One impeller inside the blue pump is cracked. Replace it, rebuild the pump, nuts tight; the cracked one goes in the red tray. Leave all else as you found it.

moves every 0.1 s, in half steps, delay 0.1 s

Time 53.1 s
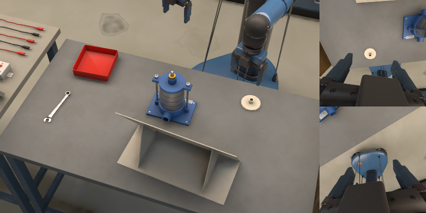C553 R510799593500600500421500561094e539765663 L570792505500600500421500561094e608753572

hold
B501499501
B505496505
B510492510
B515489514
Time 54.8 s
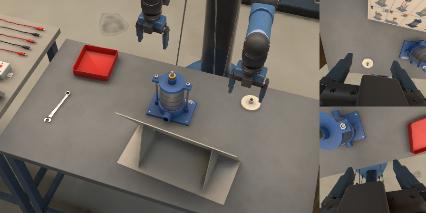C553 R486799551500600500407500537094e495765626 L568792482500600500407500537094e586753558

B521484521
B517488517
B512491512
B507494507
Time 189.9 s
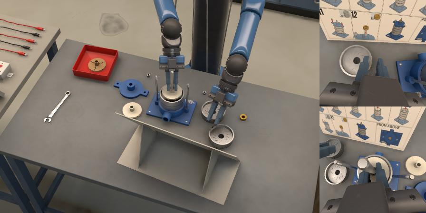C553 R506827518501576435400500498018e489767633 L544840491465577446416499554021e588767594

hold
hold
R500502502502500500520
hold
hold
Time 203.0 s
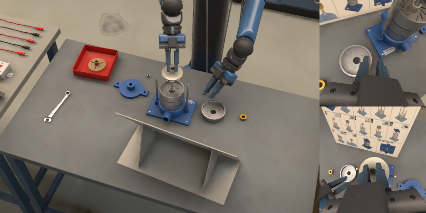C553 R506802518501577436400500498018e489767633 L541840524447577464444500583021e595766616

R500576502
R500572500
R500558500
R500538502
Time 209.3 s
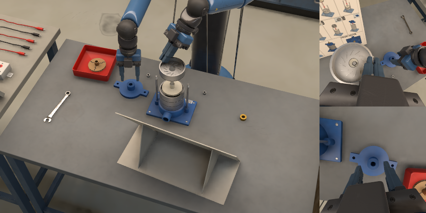C553 R463842546500598480400500500052e487767632 L497797528448576462440499580005e589767601

L502544500
L502558500
L502558502
L500548502
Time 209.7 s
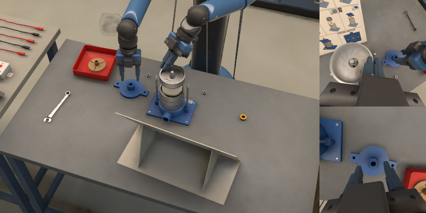C553 R463842546500598480400500500052e487767632 L497809528447576462440499580005e590767602

L502534502
L502520502
hold
hold
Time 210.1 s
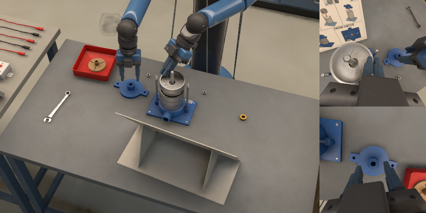C553 R463842546500598480400500500052e487767632 L497815528448576462440499580005e590767602

hold
L500498500
hold
L500500500
L500502498
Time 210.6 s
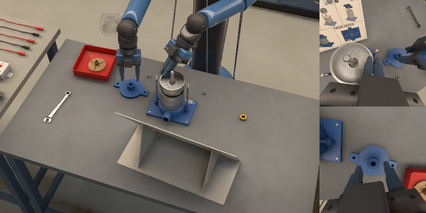C553 R463842546500598480400500500052e487767632 L497815528448576462440499580005e589767601

L500506498500502498500
L502508500
L502508502
L500508502
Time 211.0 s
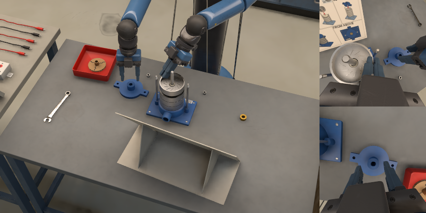C553 R463842546500598480400500500052e487767632 L497817527448577463441499581005e589767601

L500508500
L500508500
L502508500
hold
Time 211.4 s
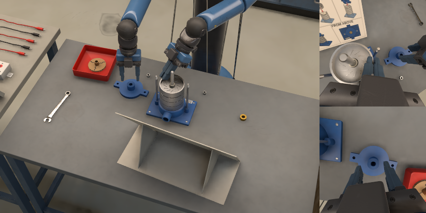C553 R463842546500598480400500500052e487767632 L497820527448577463441499581005e589767601

hold
L500500500500500500516
hold
hold
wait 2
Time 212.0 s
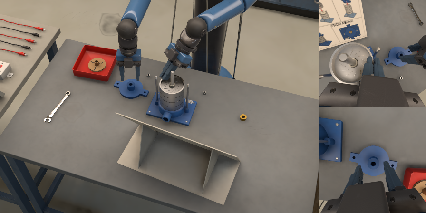C553 R463842546500598480400500500052e487767632 L497820527448577463441499581005e589767601

hold
R500504500500502500500 L502496504
R500516498500504500500 L510482508
R500528496500508500500 L518466512
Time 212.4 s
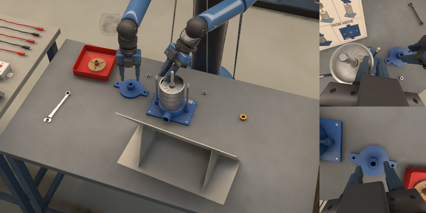C553 R463843546499598480400500501052e487767632 L498819528448577463441499581021e590767602

R500542494500514500500 L526454516500500498500
R500546494500514500500 L538460520504502494505
R500536498500510500500 L560494522510506486500
R500520498498506500500 L576528521516510478500
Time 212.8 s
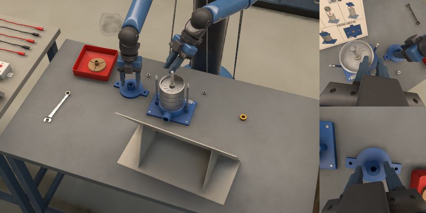C553 R463852545498598480401500510052e486767628 L505811532450579465442499581021e595767606

L578546521518512472500
R500500500500500500460 L570550517518512470500
R500500500500500500460 L564552515518514470500
R500500500500500500460 L560554514518514470500
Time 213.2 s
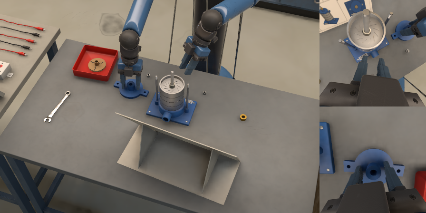C553 R463854545497598480401500512052e486767628 L520819536463590478448500586026e595767608

L558556514516512468500
R500500500500500500460 L556562512516512468500
R500500500500500500490 L554570512514514468500
R500500500500500500490 L548570510512512470500
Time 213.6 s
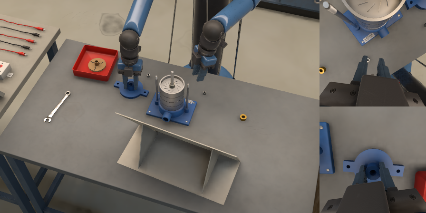C553 R463854545497598480401500512032e486767628 L534834539487599495459499591026e591767603

R500500500500500500490 L530558506508508480500
L514538502504504490500
L506518502
L500504500500500498500
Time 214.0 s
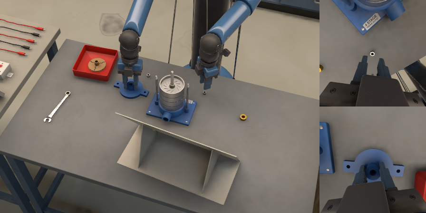C553 R463854545497598480401500512032e486767628 L540846540500600500464500593026e589767600

hold
hold
hold
hold
R500486500
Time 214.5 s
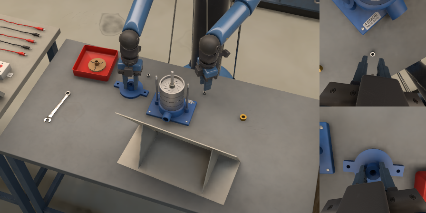C553 R463854545497598480401500512032e486767628 L540846540500600500464500593026e589767600

R500466500
R500434496
R504406496 L502498502
R510394496
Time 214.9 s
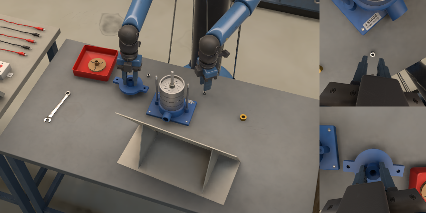C553 R463844544497598480401500512032e486767630 L540846540500600500464500593026e589767600

R514396494500498500500
R518398488
R522400484500498500500
R530402480498496500500
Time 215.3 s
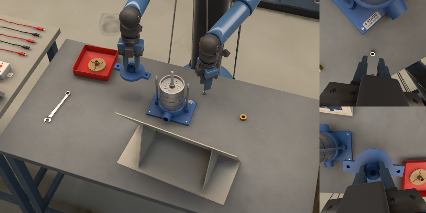C553 R467820542498598480401500511032e487767632 L540846540500600500464500593026e589767600

R538406476
R546410470500498500500
R554416468500498500500
R564426462498498500500
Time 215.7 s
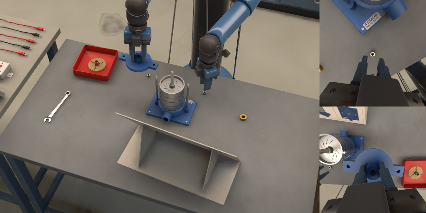C553 R475803537498598480400500509032e487767627 L540846540500600500464500593026e589767600

R572438455498498500500
R578452451500496500500
R582466451
R582484451
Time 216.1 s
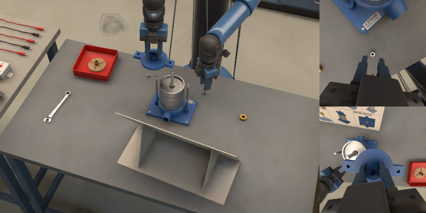C553 R493792526498598480400499507032e490764612 L540846540500600500464500593026e589767600

R576500455
R552512472
R528514486498498500500
R510508496
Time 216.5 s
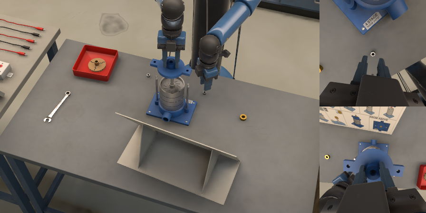C553 R506795519498598480400499506032e494762606 L540846540500600500464500593026e589767600

hold
hold
hold
R500502500500498500500
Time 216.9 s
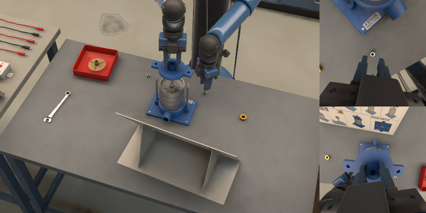C553 R506795519498598480400500506032e494762606 L540846540500600500464500593026e589767600

R502512500502496498500
R500522502
R500526502
R500534502
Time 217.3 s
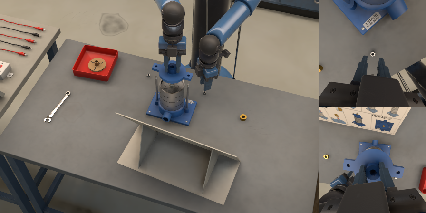C553 R506801519500598481400500504031e493762607 L540846540500600500464500593026e589767600

R500534502
R500526502
R500516502
hold
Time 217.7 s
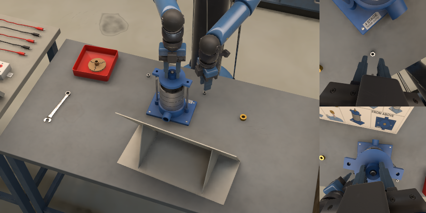C553 R506808519499598480400500504031e493763608 L540846540500600500464500593026e589767600

R500498502
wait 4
R500492502
hold
hold
hold
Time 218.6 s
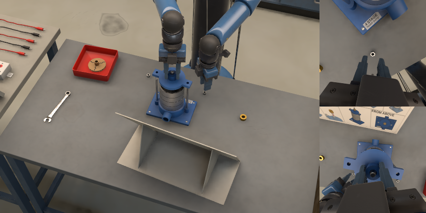C553 R506808519500598480400500504031e493763608 L540846540500600500464500593026e589767600

R502494502500498500500
R502494502498492502500
R502494502494488502500
R500494502494486500500
R500498500496490500500
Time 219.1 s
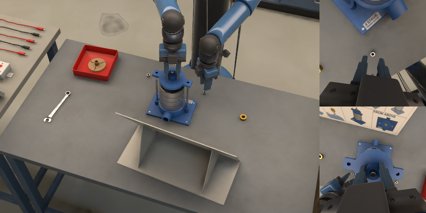C553 R506808519500598478400500498031e493763610 L540846540500600500464500593026e589767600

R500502500498496500500
R502506502
R502506502
R500506502
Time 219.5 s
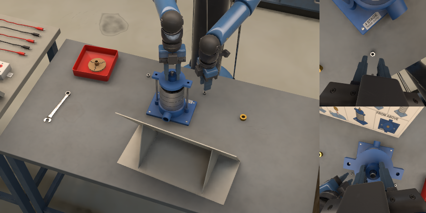C553 R506810518501597477400500494031e492763610 L540846540500600500464500593026e589767600

R500504502
R500504502
R500504502
R500506502
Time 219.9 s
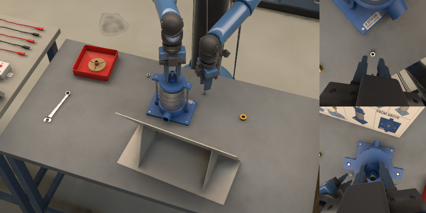C553 R506812518501597477400500494031e492764611 L540846540500600500464500593026e589767600

R500504502
hold
hold
R502498502498500500521
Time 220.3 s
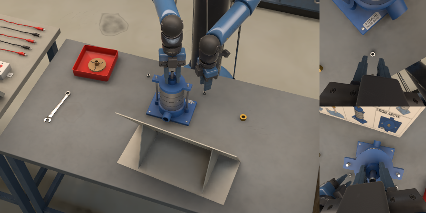C553 R506814518501597477400500494031e492764611 L540846540500600500464500593026e589767600

hold
R500498502
hold
R500500502 L500502500
